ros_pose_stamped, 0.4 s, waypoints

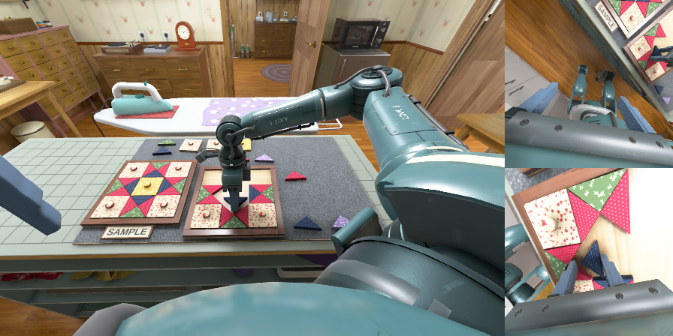R 395 -197 35, -17 12 -98, 81 -55 -21, 44. L 269 106 332, 0 0 -100, 0 -100 0, 110. Base. Head -35 43. Camera 97 -48 470, 60 -42 -68, -58 -82 0
right_pose: {position: {x: 0.3951, y: -0.1974, z: 0.0352}, orientation: {x: -0.879, y: -0.465, z: 0.047, w: 0.092}}
right_gripper: {position: 0.0442}
left_pose: {position: {x: 0.2688, y: 0.1056, z: 0.3319}, orientation: {x: 1.000, y: 0.001, z: 0.001, w: 0.001}}
left_gripper: {position: 0.1100}
base: {forward: 0.0000, left: 0.0000, turn_left: 0.000}
head: {pan: -0.614, tilt: 0.750}

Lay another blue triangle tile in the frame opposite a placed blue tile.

right_pose: {position: {x: 0.3809, y: -0.1878, z: 0.0362}, orientation: {x: -0.878, y: -0.465, z: 0.051, w: 0.099}}
left_pose: {position: {x: 0.2687, y: 0.1057, z: 0.3320}, orientation: {x: 1.000, y: 0.001, z: 0.001, w: 0.001}}
head: {pan: -0.612, tilt: 0.750}
